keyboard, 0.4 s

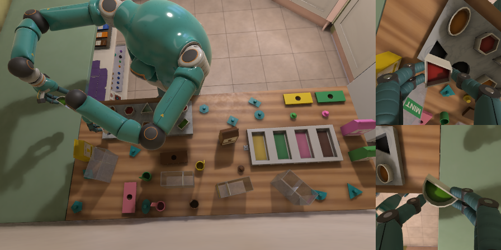R -623 818 452, 0 100 0, -99 0 -11, 40, tips 0 -28 145, 12 28 147, -12 30 147. L -430 868 343, 0 100 -1, 85 1 52, 40, tips 0 29 145, 12 -28 146, -12 -28 147. Base. Camera 1841, -5 93 35, 100 6 0

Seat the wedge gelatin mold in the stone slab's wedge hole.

R> x15 thumb 0 -1 0 index 0 0 -1 middle 0 0 -1 L> a3 f14 w2 e16 x15
